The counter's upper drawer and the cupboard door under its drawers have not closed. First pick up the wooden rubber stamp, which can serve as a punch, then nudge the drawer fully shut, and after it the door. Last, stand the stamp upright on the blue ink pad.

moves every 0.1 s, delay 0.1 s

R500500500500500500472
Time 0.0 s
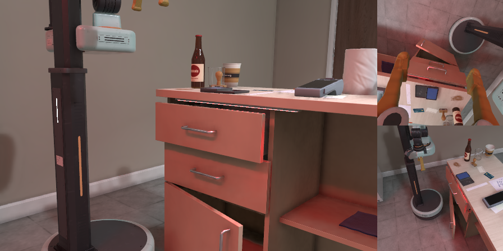C509 R467459498500600500428500569100e440399541

R502501504501503501500
R504503510504507502500
R507505517506511502500
R510507522508514503500
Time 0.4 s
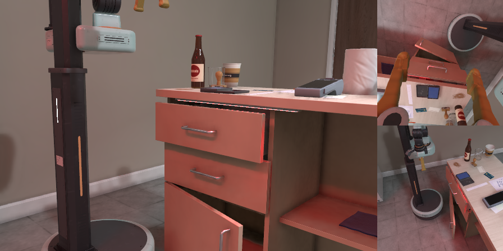C509 R468460500498600503433496574100e441400541

R511509525508516505500
R511509526508517505500
R511509526508518505500
R511509526508518505500
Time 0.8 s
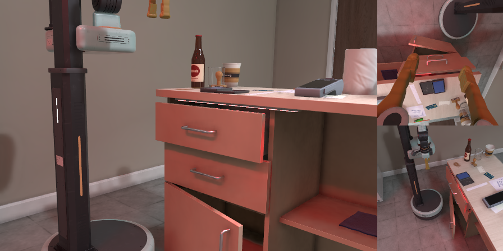C509 R473464511494599515452484586072e444401542

R511509527508517506500
R511509527508517506500
R511510527507518506500
R512510527507518506500
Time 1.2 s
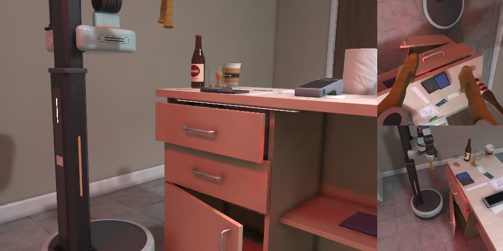C509 R477468522490596528478471593072e448403542

R512510528507518507500
R512510528507517507500
R513510528507517507500
R513510528507518506500
